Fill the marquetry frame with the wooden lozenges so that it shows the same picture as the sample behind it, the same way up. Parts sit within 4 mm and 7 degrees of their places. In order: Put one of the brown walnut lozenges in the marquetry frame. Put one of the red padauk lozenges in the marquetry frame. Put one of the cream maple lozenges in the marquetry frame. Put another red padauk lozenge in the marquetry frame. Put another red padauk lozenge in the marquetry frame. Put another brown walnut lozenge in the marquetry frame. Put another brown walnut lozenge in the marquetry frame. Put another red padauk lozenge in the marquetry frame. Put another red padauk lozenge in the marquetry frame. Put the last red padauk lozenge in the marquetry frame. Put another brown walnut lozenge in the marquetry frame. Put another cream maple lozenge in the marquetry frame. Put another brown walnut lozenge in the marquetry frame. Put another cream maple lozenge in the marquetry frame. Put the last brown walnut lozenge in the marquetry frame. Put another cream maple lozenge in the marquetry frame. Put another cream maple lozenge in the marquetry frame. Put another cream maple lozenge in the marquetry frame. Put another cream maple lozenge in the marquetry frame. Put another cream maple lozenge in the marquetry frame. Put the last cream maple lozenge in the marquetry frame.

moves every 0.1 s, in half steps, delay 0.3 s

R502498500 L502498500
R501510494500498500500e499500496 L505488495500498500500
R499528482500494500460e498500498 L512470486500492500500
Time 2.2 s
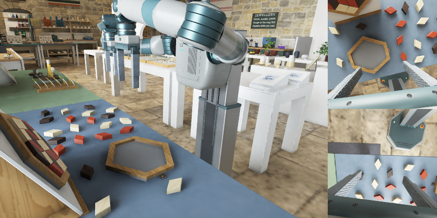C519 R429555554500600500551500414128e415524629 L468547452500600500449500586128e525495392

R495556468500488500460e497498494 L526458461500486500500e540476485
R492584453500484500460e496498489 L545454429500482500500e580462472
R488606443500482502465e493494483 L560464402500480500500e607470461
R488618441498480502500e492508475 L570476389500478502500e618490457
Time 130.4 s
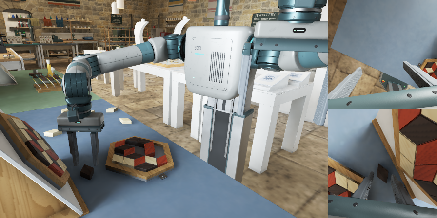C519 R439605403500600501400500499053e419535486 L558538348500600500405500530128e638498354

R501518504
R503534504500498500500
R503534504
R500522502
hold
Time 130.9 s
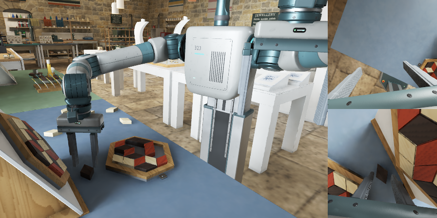C519 R439605403500600500400500499053e419536486 L558538349500600500405500530128e638498354

R501502504
hold
R501498504500498500482
hold
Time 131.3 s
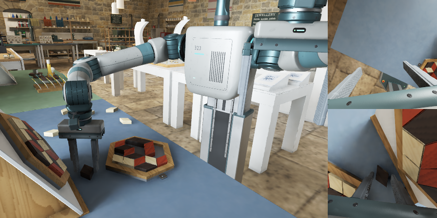C519 R439610403500600500400500498053e419539486 L558538348500600500405500530128e638498354

hold
hold
R500490502
R500476502
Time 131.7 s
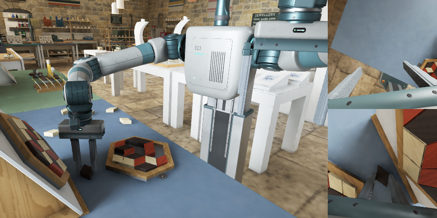C519 R439610404500600500400500498038e419539486 L558538349500600500405500530128e638498354

R509456507498494500500
R522440512498478500500
R544436519500466500500
R563446526500456500500
R578460531502454500500
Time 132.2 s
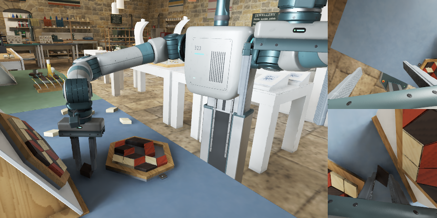C519 R439608404500600500400500497038e419537486 L558538348500600500405500530128e638498354

R585474536502454500500
R588486538502454498500
R590492537502454498500
R590496537500454498500
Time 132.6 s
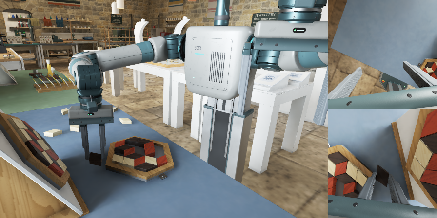C519 R448598407499600500403499475038e418533487 L558538349500600500405500530128e638498354

R590498537500452498500
R590500539500454500500e512502478
R590500539502454500500e514500473
R590502537502454500500e517502469
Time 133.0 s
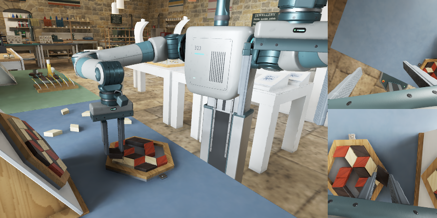C519 R461597412499600500411499454038e419533485 L558538348500600500405500530128e638498354

R590504537502454498500e521506466
R587508536502452498500
R583512534500452498500
R570516531500456500500
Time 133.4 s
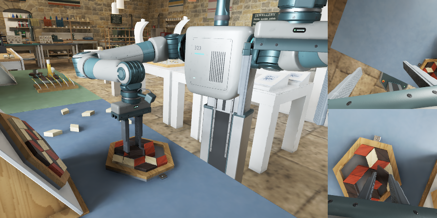C519 R477597418499600500429499430038e421533481 L558538349500600500405500530128e638498354

R555520523500464500500
R535518516500474500500
hold
R507504507
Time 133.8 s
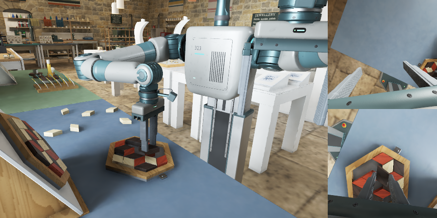C519 R491599424500600500450500413038e424534476 L558538348500600500405500530128e638498354

R501500504500498498500
hold
hold
R500498502500500500500
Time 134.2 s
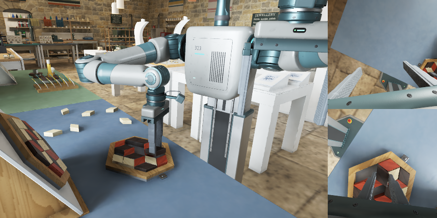C519 R496601425500600500461500408038e426536474 L558538348500600500405500530128e638498354

hold
R500502502
R500508502
R501516504
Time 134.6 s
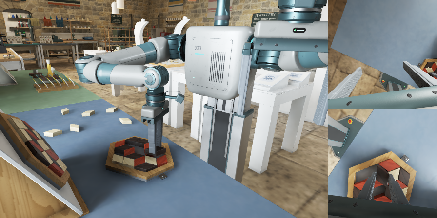C519 R496602425500600500461500408038e426536474 L558538349500600500405500530128e638498354

R501522504
R501524504
R500522502
R500514502
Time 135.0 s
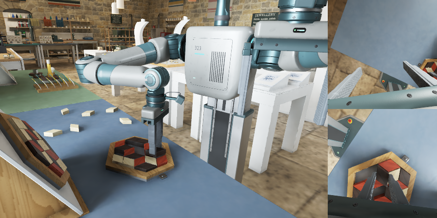C519 R496603425500600500461500408038e426537474 L558538348500600500405500530128e638498354

R500506502500500500515
hold
hold
hold
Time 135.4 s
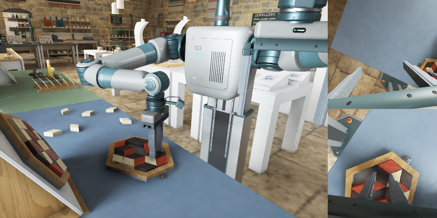C519 R496607425500600500461500408038e426540474 L558538348500600500405500530128e638498354

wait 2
R495478507
R486460513
R461450535498506500500
R433456560500512500500
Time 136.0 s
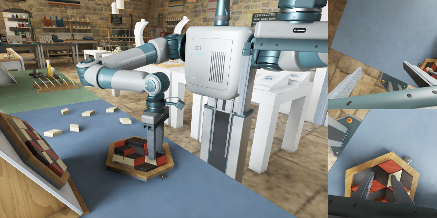C519 R496607425500600500461500408053e427540474 L558538348500600500405500530128e638498354

R410468578500518500500
R399480586500520500500
R396490591500522500500
R396496591500522500500
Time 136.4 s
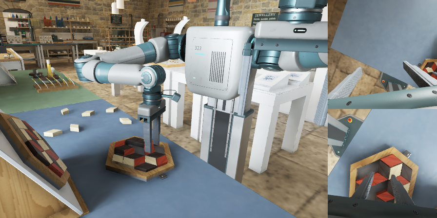C519 R492601428500600500460500409053e422536480 L558538348500600500405500530128e638498354

R396498591502522500500e458484647
R396500591502520502500e467482648
R396498591502520502500e476480646
R396498591500520502500e485478649
